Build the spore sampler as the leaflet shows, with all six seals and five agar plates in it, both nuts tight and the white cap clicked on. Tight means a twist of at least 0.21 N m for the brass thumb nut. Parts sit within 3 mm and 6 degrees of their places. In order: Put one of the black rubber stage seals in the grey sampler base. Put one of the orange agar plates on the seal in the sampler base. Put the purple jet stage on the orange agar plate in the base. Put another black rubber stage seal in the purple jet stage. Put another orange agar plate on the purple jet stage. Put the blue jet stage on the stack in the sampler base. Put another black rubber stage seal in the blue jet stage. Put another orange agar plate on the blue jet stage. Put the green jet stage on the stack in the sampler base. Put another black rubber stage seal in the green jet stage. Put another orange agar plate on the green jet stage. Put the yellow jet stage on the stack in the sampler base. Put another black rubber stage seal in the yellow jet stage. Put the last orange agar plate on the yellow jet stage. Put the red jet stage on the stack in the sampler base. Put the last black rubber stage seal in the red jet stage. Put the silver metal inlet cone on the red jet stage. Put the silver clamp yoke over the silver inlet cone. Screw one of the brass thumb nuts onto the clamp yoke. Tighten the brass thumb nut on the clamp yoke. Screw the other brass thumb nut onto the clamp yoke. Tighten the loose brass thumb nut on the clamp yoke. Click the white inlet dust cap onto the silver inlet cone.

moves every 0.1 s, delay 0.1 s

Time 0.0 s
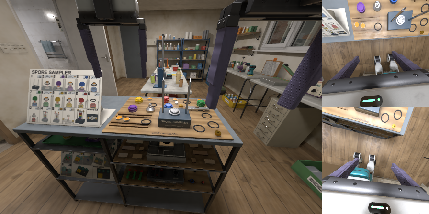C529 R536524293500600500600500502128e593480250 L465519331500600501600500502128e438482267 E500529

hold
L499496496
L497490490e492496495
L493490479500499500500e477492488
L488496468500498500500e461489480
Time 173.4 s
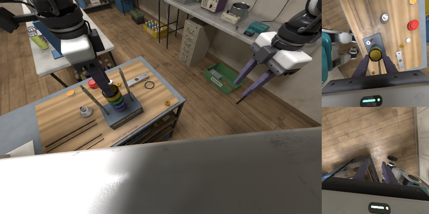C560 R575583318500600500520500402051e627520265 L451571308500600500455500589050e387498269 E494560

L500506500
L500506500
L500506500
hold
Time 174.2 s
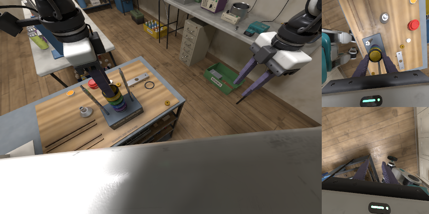C560 R575583318500600500520500402051e627520265 L450573308500600500455500589050e387498269 E494560

L475485516
L463493521
L456502523
L453512521
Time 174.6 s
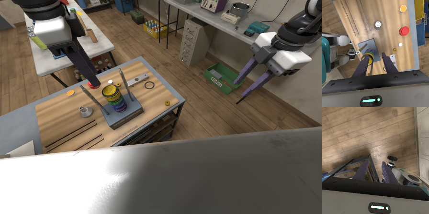C560 R575583318500600500520500402051e627521265 L437567316500600499455501589050e383499266 E494560

L453518518
L453522516e486514489
L453524514e488513490
L454524514e489514491
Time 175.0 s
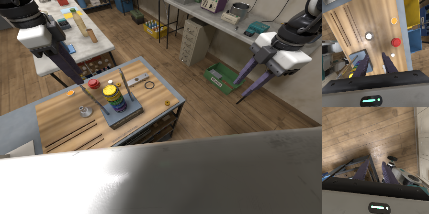C560 R575583318500600500520500402051e627521265 L416575323500600499455501589050e376506261 E494560

L455525513e491514493
L455526513e493514496
L455527513e495514498
L456528513e497513500
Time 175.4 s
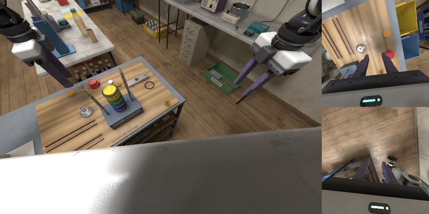C560 R575583318500600500520500402051e627521265 L396586329500600499455501589050e372512258 E494560

L458529512
L461530511
L466530510
L478526507501501501500
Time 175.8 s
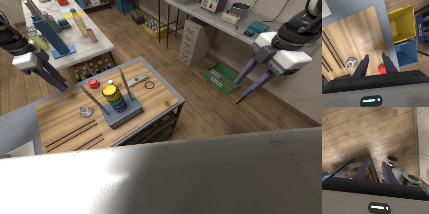C560 R575583318500600500520500402051e627521265 L377600334500600499455501589050e372519260 E494560

L491519504
L498510502
hold
hold
